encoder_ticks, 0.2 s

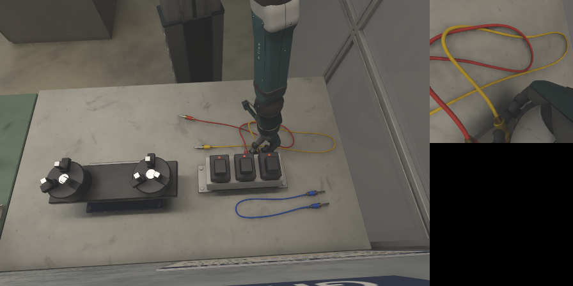R joints -7 76 88 -4 -87, 593 35 41, 31 -57 -76, 14 82 -55, 2, tips 19 35 105, 18 58 108, 7 45 63. Torso joints 890. Base. Camera 829 -184 844, -38 11 -92, 30 95 -1
1965,2913,3050,2008,1059,2,19,35,105,18,58,108,7,45,63,890,0,0,2048

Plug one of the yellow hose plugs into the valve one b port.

1962,2910,3055,2005,1062,0,19,35,104,18,57,108,7,45,62,890,0,0,2048
